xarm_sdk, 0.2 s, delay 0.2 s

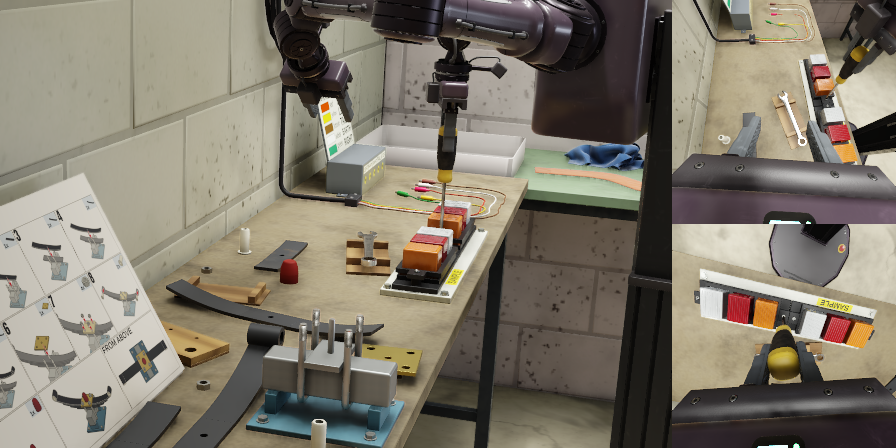R 326 -44 231, 1 0 -100, -46 89 0, 31. L 480 148 298, 0 -71 -71, -100 0 -1, 58. Base. Camera -347 1937 609, 40 -88 -25, -91 -42 5
right.set_servo_cartesian([325.5, -43.7, 230.9, 180.0, 0.4, -152.6])
right.set_gripper_position(236)
left.set_servo_cartesian([480.4, 148.0, 297.8, -179.5, -45.0, -90.4])
left.set_gripper_position(447)
base.move(0.0, 0.0, 0.0)

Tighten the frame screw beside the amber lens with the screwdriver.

right.set_servo_cartesian([324.8, -44.8, 233.4, 180.3, -0.3, -146.7])
right.set_gripper_position(186)
left.set_servo_cartesian([480.2, 147.8, 297.9, -179.5, -44.9, -90.4])
base.move(-0.1, 0.0, 0.0)
